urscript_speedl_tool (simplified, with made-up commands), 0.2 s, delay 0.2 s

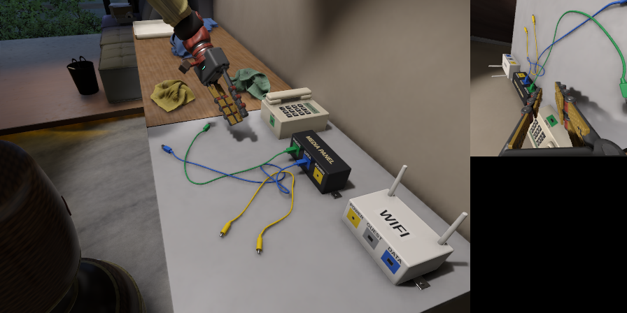R 11 371 646, 49 67 -56, -54 74 41, 30. Camera 1175, 1 63 78, 100 -1 0

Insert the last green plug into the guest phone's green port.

speedl(in_tool([0.042, 0.117, -0.065, -0.55, -0.47, -0.21]), a=5)
rq_move(198)
